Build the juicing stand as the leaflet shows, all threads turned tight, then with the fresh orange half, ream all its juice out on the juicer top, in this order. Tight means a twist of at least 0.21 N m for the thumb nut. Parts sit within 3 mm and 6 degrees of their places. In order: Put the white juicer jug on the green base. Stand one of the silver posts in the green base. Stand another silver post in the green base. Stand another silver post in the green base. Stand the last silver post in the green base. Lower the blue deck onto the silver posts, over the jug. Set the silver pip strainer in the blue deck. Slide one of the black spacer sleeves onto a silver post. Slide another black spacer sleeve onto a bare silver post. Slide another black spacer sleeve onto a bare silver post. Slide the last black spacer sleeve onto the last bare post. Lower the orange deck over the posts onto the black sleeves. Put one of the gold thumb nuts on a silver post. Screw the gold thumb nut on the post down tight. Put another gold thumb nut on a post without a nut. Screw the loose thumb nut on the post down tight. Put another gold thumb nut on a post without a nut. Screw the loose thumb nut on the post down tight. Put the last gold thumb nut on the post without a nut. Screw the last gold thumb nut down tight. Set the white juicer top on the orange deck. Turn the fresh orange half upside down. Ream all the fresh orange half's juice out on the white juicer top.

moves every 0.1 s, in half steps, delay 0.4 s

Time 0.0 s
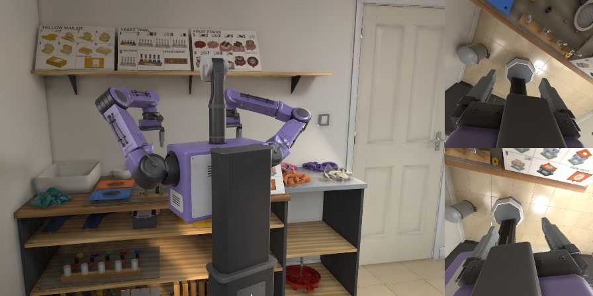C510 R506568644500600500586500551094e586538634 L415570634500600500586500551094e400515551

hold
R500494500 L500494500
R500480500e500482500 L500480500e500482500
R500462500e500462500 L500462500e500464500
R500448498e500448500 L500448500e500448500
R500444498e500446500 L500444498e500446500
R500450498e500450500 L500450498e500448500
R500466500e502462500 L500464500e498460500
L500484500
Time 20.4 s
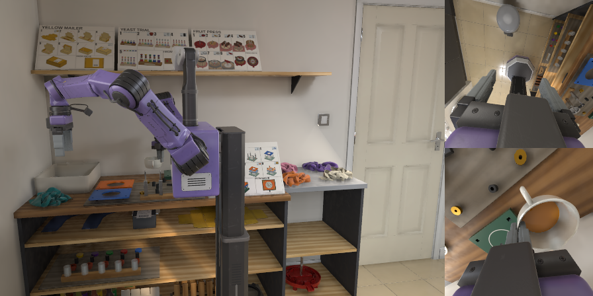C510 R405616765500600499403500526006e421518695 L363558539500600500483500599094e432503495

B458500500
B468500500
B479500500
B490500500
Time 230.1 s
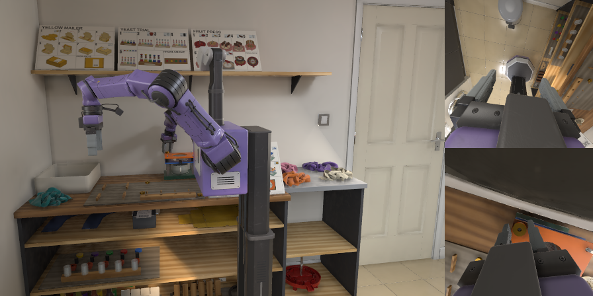C510 R405606796478594526577500564037e435536702 L386558541500600500482500598094e458503498

R500498500500532500500
R500498500500544500500
R500498500500548500500
R502498501499548502504
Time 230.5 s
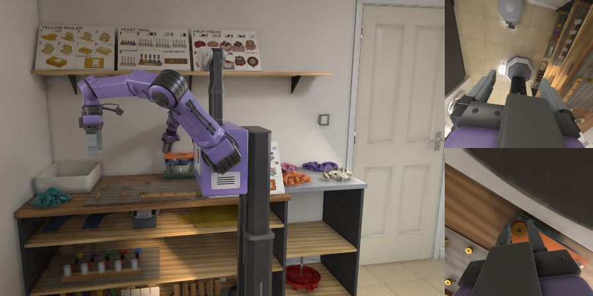C510 R405606797474594521563500578028e439537705 L386558541500600500482500598094e458503498

R502498501499548502500
R503498499500548500500e473510482
R501498498500548500500
R501498498502546501500
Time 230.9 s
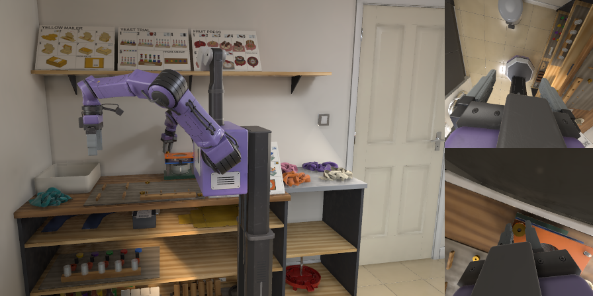C510 R405606797479594527578500562028e436536702 L386558541500600500482500598094e458503498

R503498499502546501500
R502498501500546500500
R502498501500548500500
R503498499500548500500
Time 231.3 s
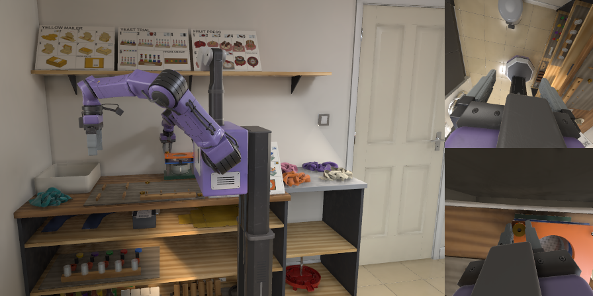C510 R406606797488594532593500536028e431538699 L386558541500600500482500598094e458503498

R503498499502548501500
R503498499502548501500
R503498499500548500500
R503498499500548500500
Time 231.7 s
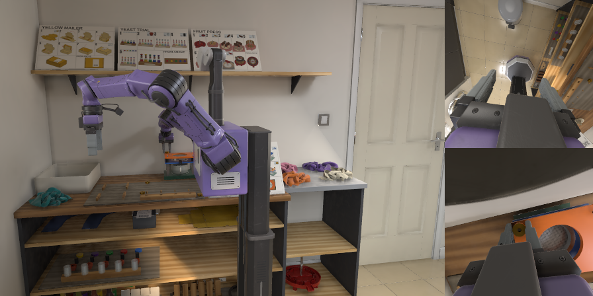C510 R406606797497594534600500508028e429541698 L386558541500600500482500598094e458503498

R503498499500544500500
R503498499502530501500
hold
hold
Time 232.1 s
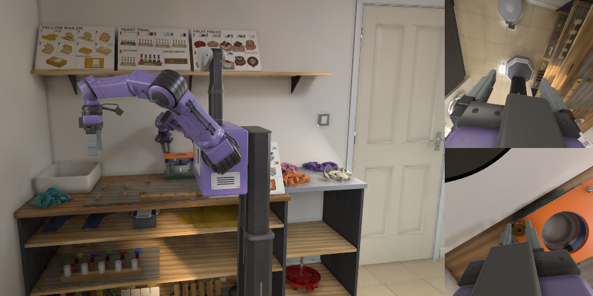C510 R406606797508594534598500479028e429545699 L386558541500600500482500598094e458503498

R500498500500502500500
hold
hold
hold
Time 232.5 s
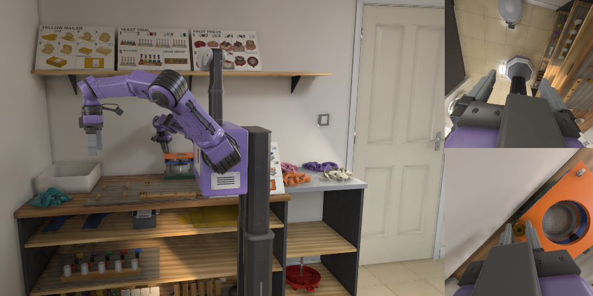C510 R407606797514594532591500459028e431549702 L386558541500600500482500598094e458503498

R498498499499484502510
R498498499499466502509
R498498499500456500500e476472475
R498498499502452501500
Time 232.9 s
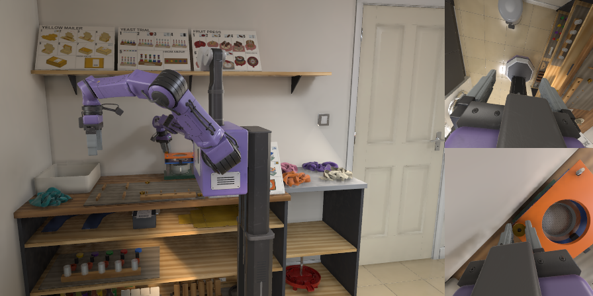C510 R407606797515594531591500459028e432549703 L386558541500600500482500598094e458503498

R500500500502452501500
R500500500500452500500
R498500499500452500500
R498500499500452500500
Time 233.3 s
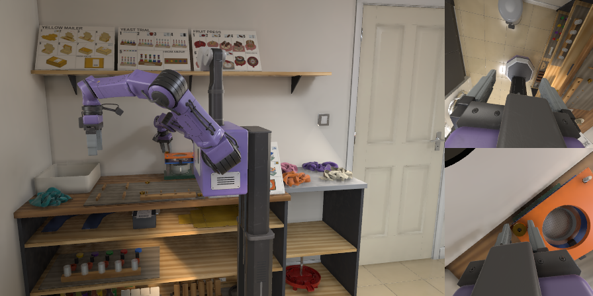C510 R406606797510594532595500470037e429546700 L386558541500600500482500598094e458503498

R498500499500454500500
R498498499500454500500
R498498499500452500500
R498500499500452500500
